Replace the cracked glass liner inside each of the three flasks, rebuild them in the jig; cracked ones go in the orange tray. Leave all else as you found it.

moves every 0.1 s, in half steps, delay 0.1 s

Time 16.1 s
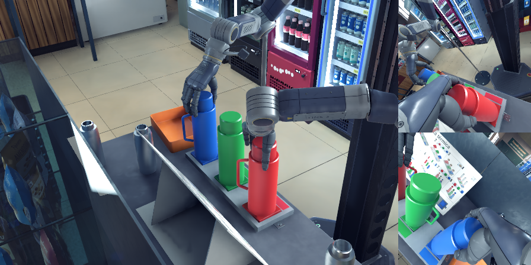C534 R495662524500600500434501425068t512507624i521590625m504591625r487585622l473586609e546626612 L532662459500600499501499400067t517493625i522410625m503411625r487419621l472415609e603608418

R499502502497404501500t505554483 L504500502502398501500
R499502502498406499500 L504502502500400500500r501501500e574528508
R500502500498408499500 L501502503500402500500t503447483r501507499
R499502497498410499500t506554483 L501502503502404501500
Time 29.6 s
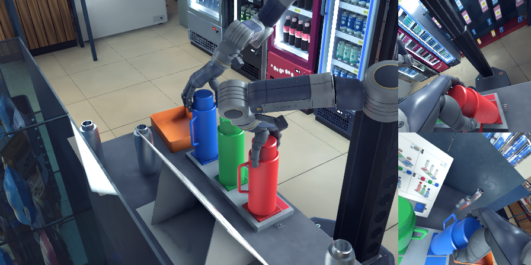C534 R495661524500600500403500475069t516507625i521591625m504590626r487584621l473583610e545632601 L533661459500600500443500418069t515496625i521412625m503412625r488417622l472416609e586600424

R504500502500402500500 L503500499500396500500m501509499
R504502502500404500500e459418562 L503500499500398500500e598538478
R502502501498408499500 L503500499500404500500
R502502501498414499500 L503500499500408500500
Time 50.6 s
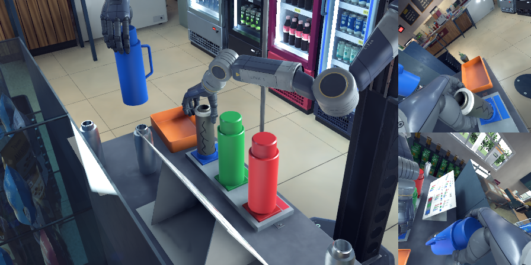C534 R444607524500600500501500400068t516505625i521589625m504589625r488581622l473584609e506568588 L495669524500600500566500425061t515492625i521418625m504415625r488417622l473419609e573617456

R505496498 Lt500497500i500505500m500505500r500505500l500505500
L504498497t500496500i500501500m500505500r500505500l500505500
Lt500501500i500499500m500505500r500505500l500505500
Li500499500m500505500r500505500l500505500
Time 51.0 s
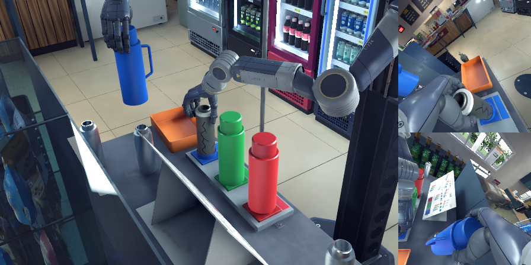C534 R444607524500600500501500400068t516505625i521589625m504589625r488581622l473584609e506568587 L495670524500600500566500425055t515490625i521420625m504421625r488423622l473425609e573618456

Lt500496500i500502500m500501500r500503500l500498500
Lt500486499i500506500m500501500
Lt501478497i500510499m500503499
Lt501479497i500511499m500505499
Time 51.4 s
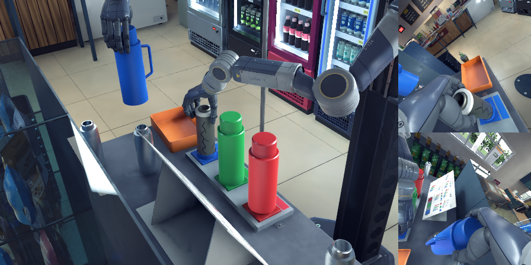C534 R444607524500600500501500400068t516505625i521589625m504589625r488581622l473584609e506568587 L495670524500600500566500425053t515488625i521420626m504421626r488426622l473424609e573618456

L503494499t501479497i499514498m500509498r500501500l500502500
L503480499i499515498m500510498r500502500l500503500
L503464504e488482494
L497450519
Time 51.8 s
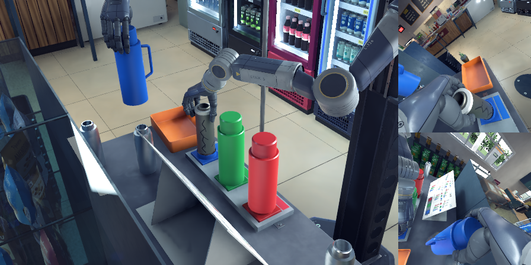C534 R444607523500600500501500400068t516505625i521589625m504589625r488581622l473584609e506568587 L495667524500600500566500425051t515487625i521421626m503422626r488428622l473426609e573617456

L488442541500498500500
L477462571
L469488592
L468502598
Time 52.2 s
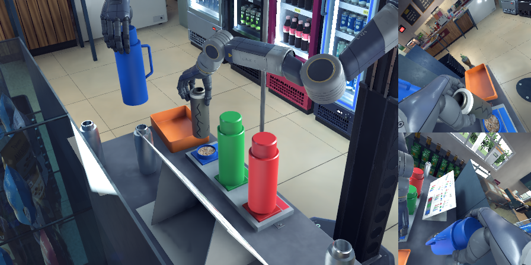C534 R444607523500600500501500400068t516505625i521589625m504589625r488581622l473584609e506568588 L491659536500600500566500425051t515487625i521421626m503422626r488428622l473427609e566611461

L472500591499498502500
L480498566
L488498541
L496498516
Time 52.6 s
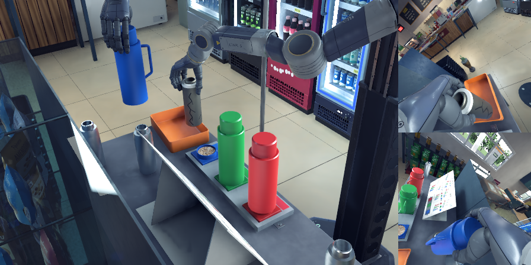C534 R444607524500600500501500400068t516505625i521589625m504589625r488581622l473584609e506568588 L484659554501600499567499426051t515487625i521421626m503422626r488428622l473427609e560604481

L504498502
L504498497
hold
L504500500
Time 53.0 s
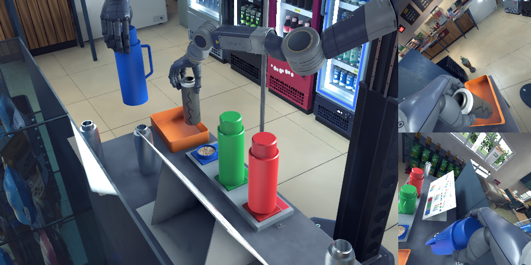C534 R444607523500600500501500400068t516505625i521589625m504589625r488581622l473584609e506568587 L484660555500600500567500426051t515487625i521421626m503422626r488428622l473427609e560603485

L504510500
L505522498
L505540498
L505554498
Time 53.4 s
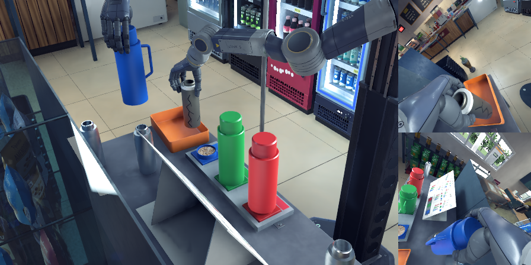C534 R444607524500600500501500400068t516505625i521589625m504589625r488581622l473584609e506568587 L484664555500600500567500426051t515487625i521421626m503422626r488428622l473427609e560604485

L504554497
L505544498
L505530498
L505518498t500484498i499510499m501506499
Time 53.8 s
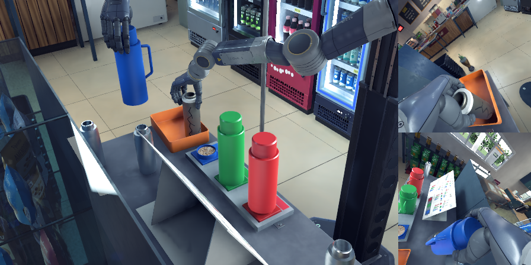C534 R444607524500600500501500400068t516505625i521589625m504589625r488581622l473584609e506568587 L484675555500600500567500426051t515487625i521421626m503422626r488428622l473427609e562607491

L505506498t500495500i500503500m500502500
L505498498500498500500t500501500i500499500m500499500r500499500l500499500
Lt500502500i500498500m500498500r500497500l500497500
L505498498t500503500i500497500m500497500r500496500l500496500
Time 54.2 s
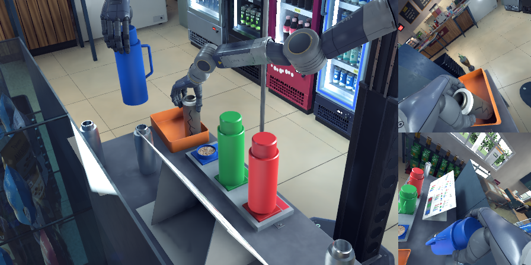C534 R444607524500600500501500400068t516505625i521589625m504589625r488581622l473584609e506568587 L484677555500600500568500426054t515489625i521420626m503421626r488428622l473426609e563607493

Lt500504500i500496500m500496500r500495500l500495500
Lt500506500i500493500m500492500r500486500l501488500
Lt500504500i500495500
hold
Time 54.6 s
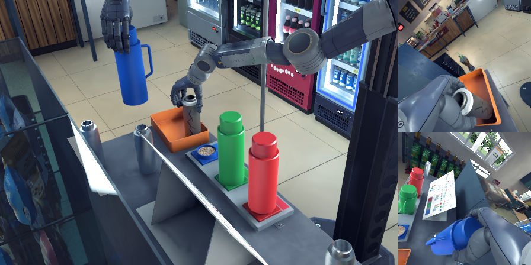C534 R444607524500600500501500400068t516505625i521589625m504589625r488581622l473584609e506568587 L484677555500600500568500426065t515494625i521414626m503414626r488417622l473416610e563607493

L506496496l500498500
L507494495l499498500
Lt500499500l499498500
hold
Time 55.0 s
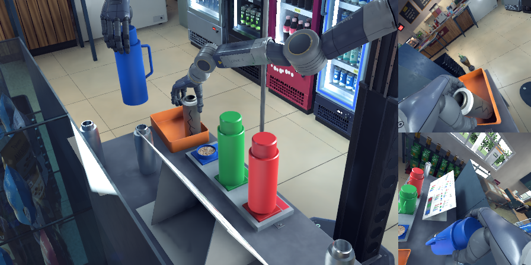C534 R444607524500600500501500400068t516505625i521589625m504589625r488581622l473584609e506568587 L484677555500600500568500426068t515495625i521412626m503412626r488412622l473411609e563607492

hold
L507484499e496492489
L506472496t500497500i500502500m501504500r500504500l500503500
L505468494t500496500i500503500m501505500r500505500l500503500
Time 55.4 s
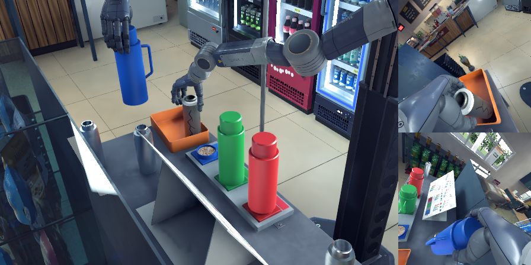C534 R444607524500600500501500400068t516505625i521589625m504589625r488581622l473584609e506568587 L484675555500600500568500426067t515494625i521413626m503412626r488412622l472411609e562607491

L506470496l500502500
L504480497t500496500i500503500m500505500r500505500l499499499
Lt500496500i500503500m500506500r500505500l499497498
Li500504500m500506500r500505500l499497498
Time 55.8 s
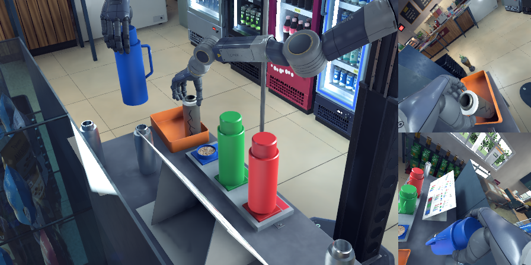C534 R444607523500600500501500400068t516505625i521589625m504589625r488581622l473584609e506568587 L484670554500600500568500426058t515490625i521416626m504418626r488418622l473418611e561606487

Lt500496500i500504500m500506500r500505500l499492498
Lt500501500i500504500m500501500r500505500
Li500505499m500500499r500505500
Lt500496500i500501500m500502499r500503500
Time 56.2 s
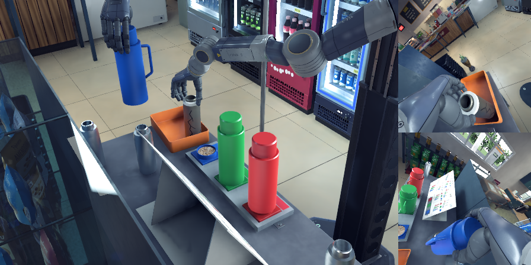C534 R444607524500600500501500400068t516505625i521589625m504589625r488581622l473584609e506568587 L484670555500600500568500426054t515489625i521420626m504422626r488424622l472411609e561606487

Lt500489499i500503500m500504499
Lt501483498i500505499m500505499
Li500507499
L505490498502498501500t501485498i500509499m500508499r500501500
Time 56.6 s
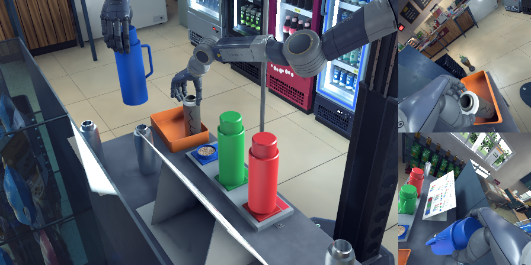C534 R444607523500600500501500400068t516505625i521589625m504589625r488581622l473584609e506568587 L484670554500600500568500426051t515487624i521420625m504422625r488427622l472410609e561606487

L505474498502496501500
L506452496499492502500
L507424495500488500500
L513410484500484500500
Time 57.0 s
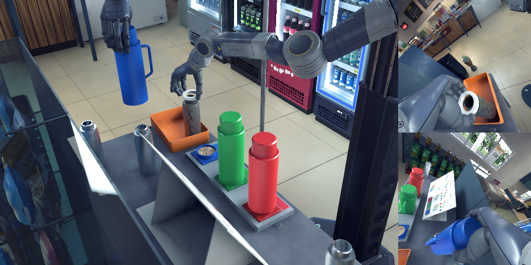C534 R444607524500600500501500400068t516505625i521589625m504589625r488581622l473584609e506568587 L484663554500600500571500430051t515487624i521420625m504422626r488427622l472410609e561605484

Rt502526498i500484500m500492500r499499500 L520406465500482500500e490476444
L531422444500482500500e499484428
L541448422500482500500e513504417
L549472408501482498500e525518414
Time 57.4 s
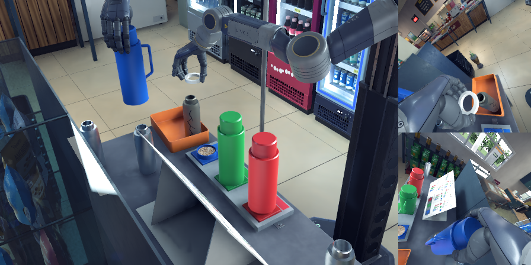C534 R444607524500600500501500400068t516505625i522589625m504589625r487581622l473584609e506568587 L489645545499600500580501440051t516487624i521420625m504422626r488427622l472410609e559602471

L551486403499482497500
L551492403499482497500
L551492403499482497500
L551492403498482499500e553522430
